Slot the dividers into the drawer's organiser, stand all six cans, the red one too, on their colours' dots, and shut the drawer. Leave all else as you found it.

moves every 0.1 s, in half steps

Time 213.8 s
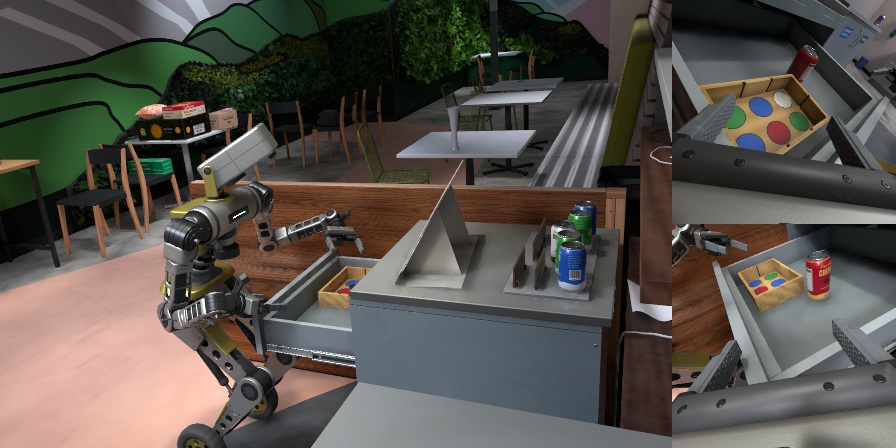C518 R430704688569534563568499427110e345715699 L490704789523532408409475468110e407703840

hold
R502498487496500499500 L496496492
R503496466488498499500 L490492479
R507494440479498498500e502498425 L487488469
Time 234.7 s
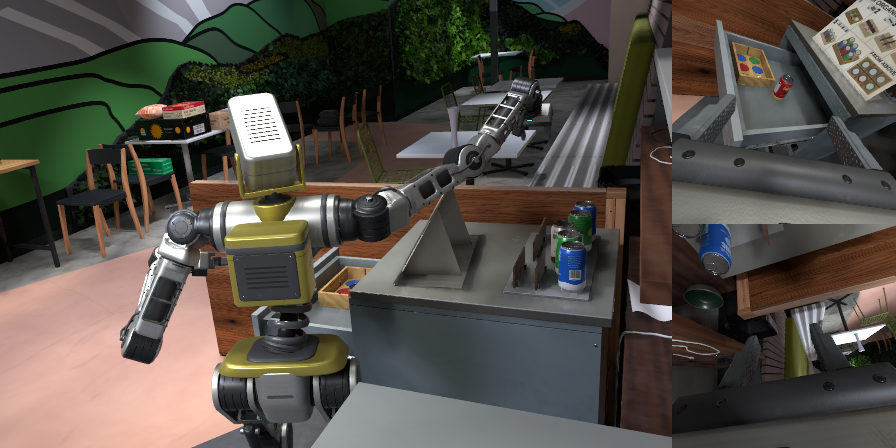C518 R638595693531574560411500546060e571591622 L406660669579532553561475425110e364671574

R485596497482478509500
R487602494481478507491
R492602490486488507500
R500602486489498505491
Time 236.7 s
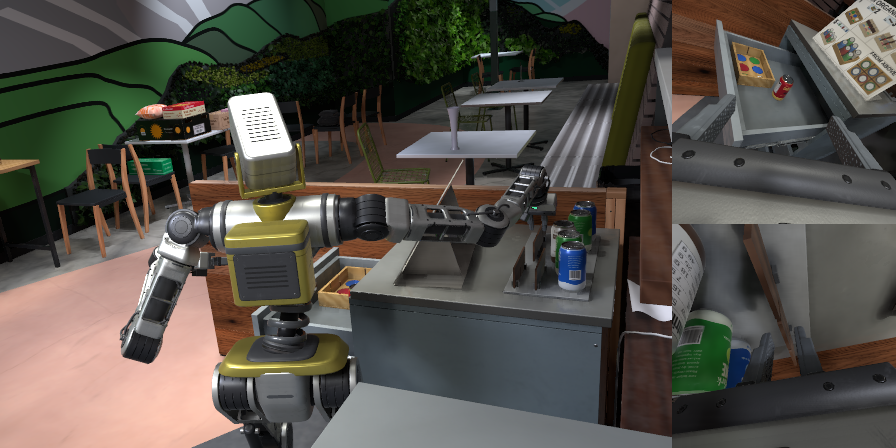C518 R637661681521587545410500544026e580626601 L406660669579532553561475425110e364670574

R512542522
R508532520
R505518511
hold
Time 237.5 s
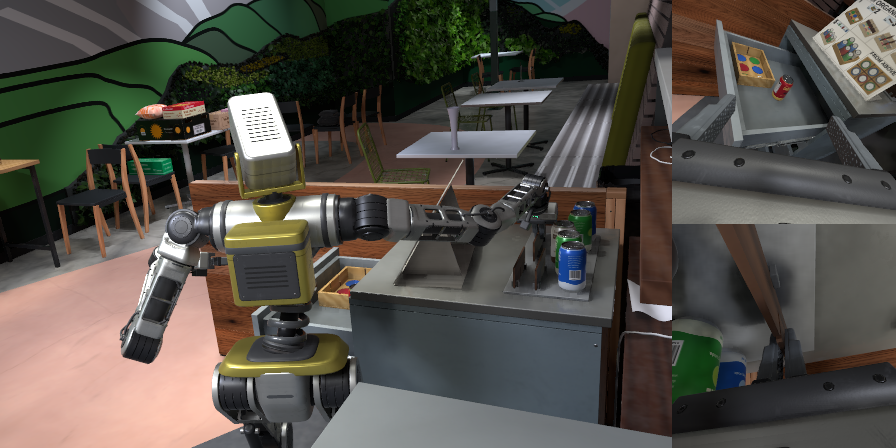C518 R639668685522587545410500543004e578628608 L406660669579532553561475425110e364670574

hold
R500498500
R501480498
R500456500
R499428502
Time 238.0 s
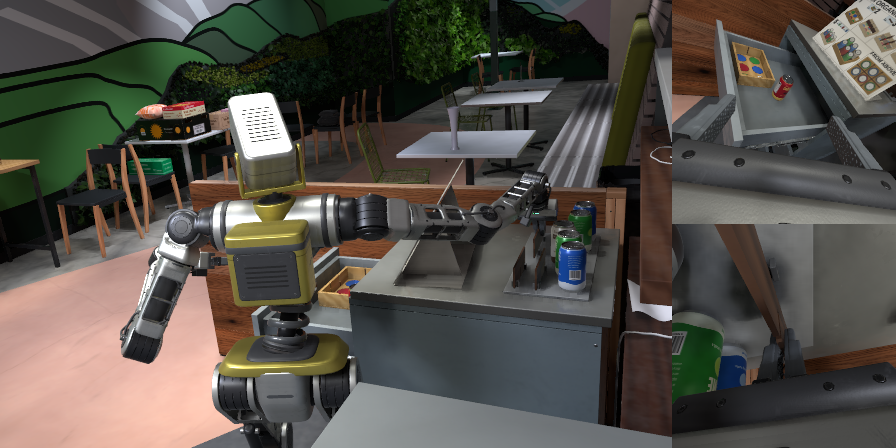C518 R639664685522587545410500543004e578626609 L406660669579532553561475425110e364670574

R497408505
R496394507499502502500
R492390509
R491392511497502501500
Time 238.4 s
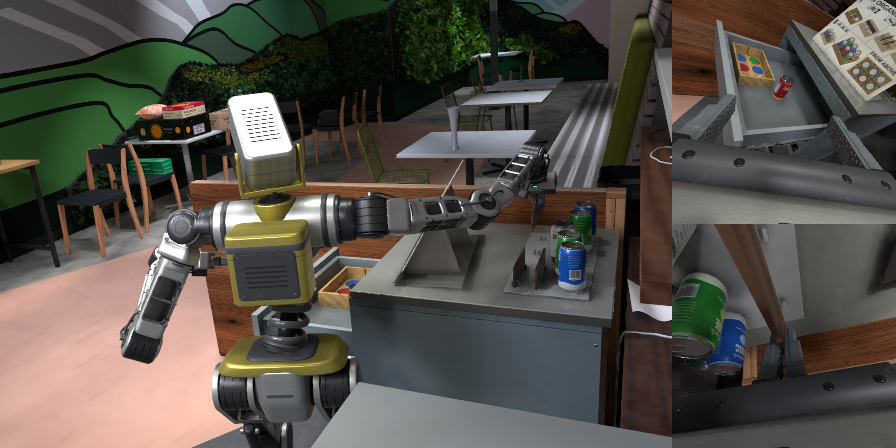C518 R638642686521587544410500544004e578617614 L406660669579532553561475425110e364670574

R488392511
R478392512
R469394513499502502500
R460400514
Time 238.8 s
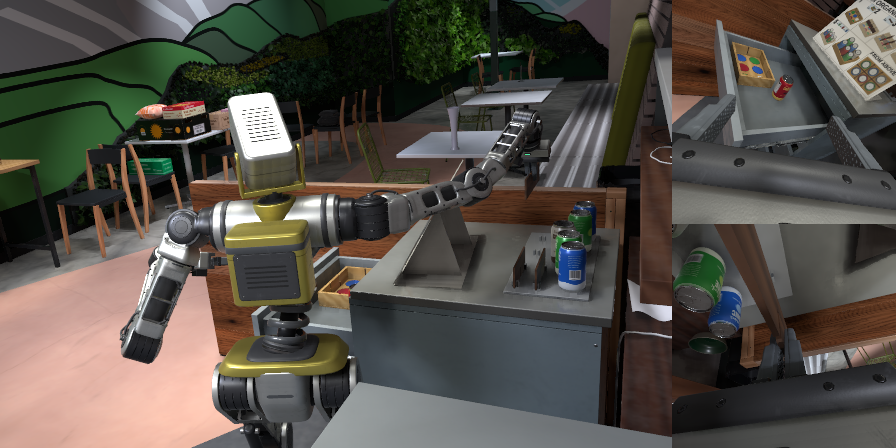C518 R634620689521588543410500545004e574603622 L406660669579532553561475425110e364670574

R450404517497500501500
R445412521
R446422527
R458442523499502502500
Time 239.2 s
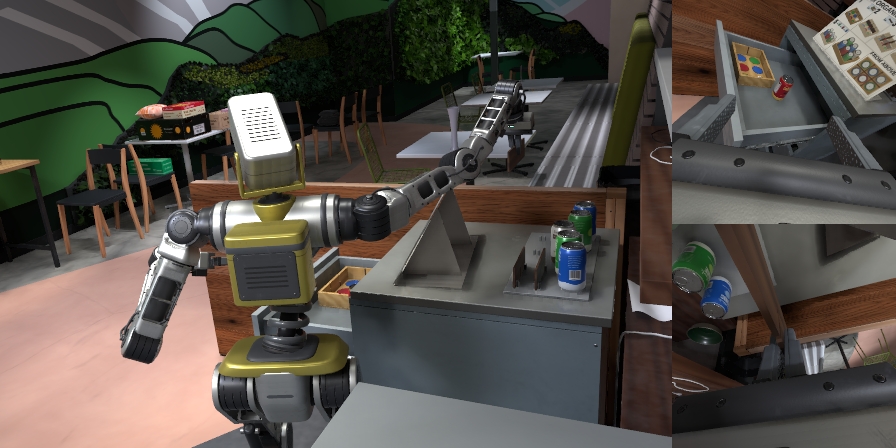C518 R623601693521588542411500545004e569592627 L406660669579532553561475425110e364670574

R472462517
R487482508
R496494502
R500500500
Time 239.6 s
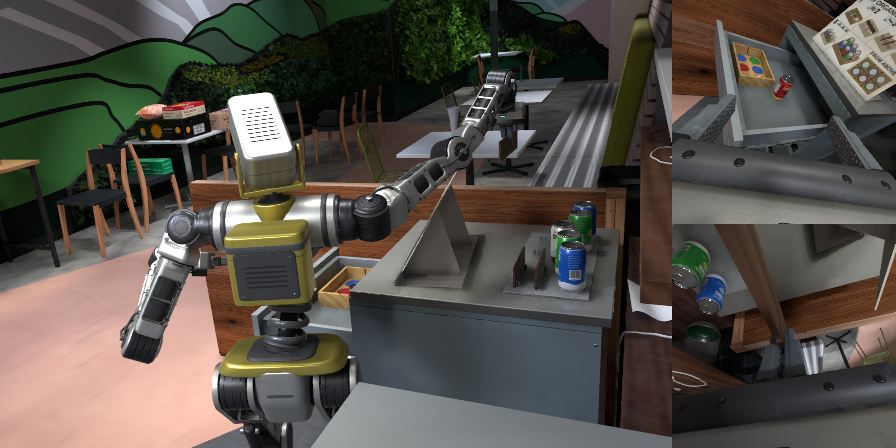C518 R619595695521589541411500545004e565586629 L406660669579532553561475425110e364670574

hold
hold
hold
B500500503
B500500511
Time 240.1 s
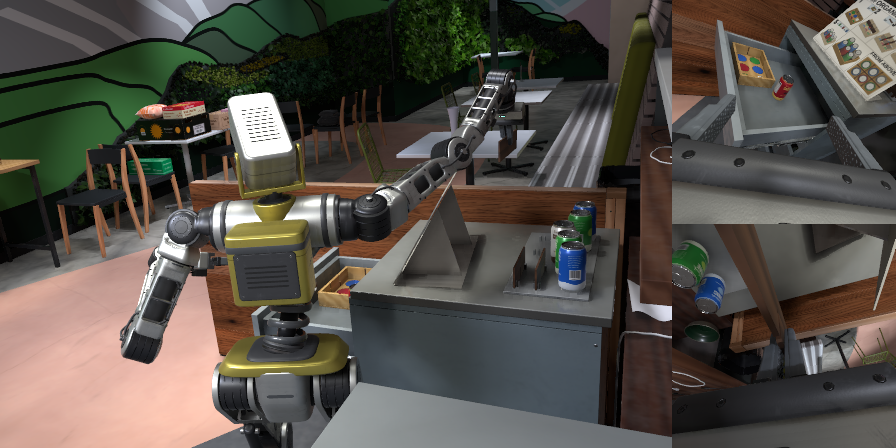C518 R618596696520589541411499545004e565586630 L406660669578532553561475425110e364670574

B500500524
R498500503 L498500499 B500500536
B500500547
R498498503 B500500557
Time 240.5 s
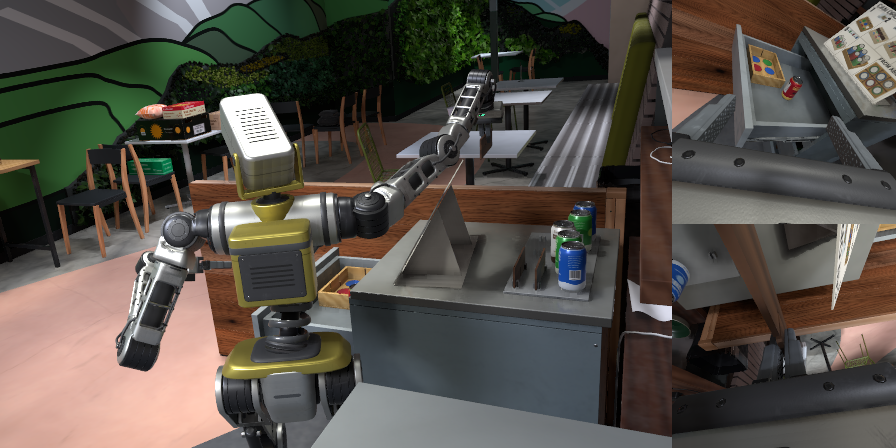C518 R603596715515589543406499534004e559586641 L396660663572533562570475433110e365670565

B500500566
B500500572
R497500501 L498500499 B500500576
R498500499501500498500 B500500577
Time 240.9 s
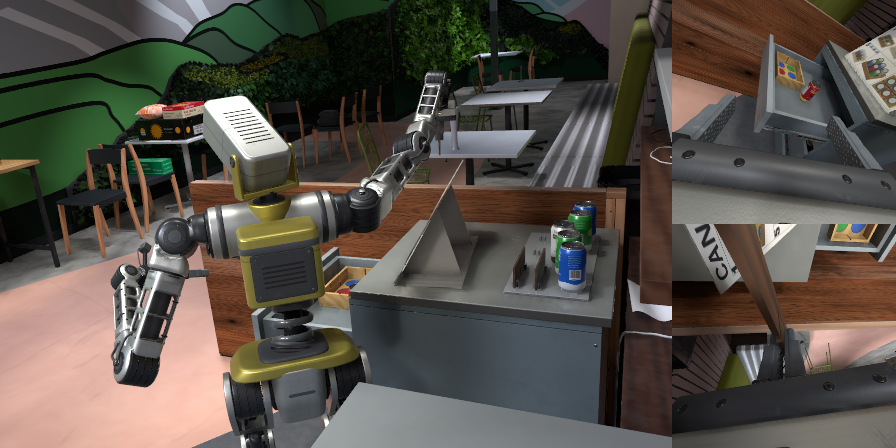C518 R570596744506589546401500513004e543586661 L378659648557532576582475449110e370670547

R500500500 B500500578
B500500576
B500500572
B500500565
